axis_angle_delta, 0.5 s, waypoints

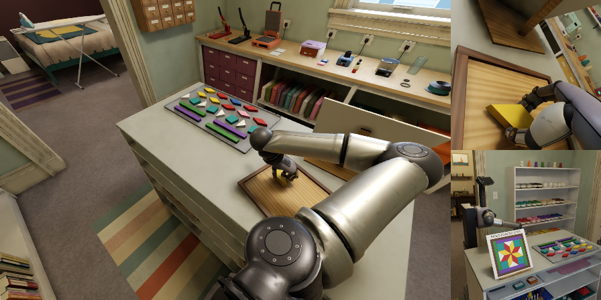R 173 -464 33, -1 1 -100, -88 -47 0, 30, tips 13 17 104, 20 60 105, 6 60 105, -8 37 46. Base. Head -50 47. Camera 100 -64 554, 44 -52 -73, -77 -64 0

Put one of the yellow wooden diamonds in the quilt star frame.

position: 0.0 0.0 -0.7; rotation: -0.09 -0.04 1.00 0.6; gripper: 3.2; thumb: 0.0 -0.2 0.0; index: 0.0 0.2 0.0; middle: 0.0 0.2 0.0; ring: 0.0 -0.1 0.1
base: 0.1 0.0 0.0
head: 0.3 0.0
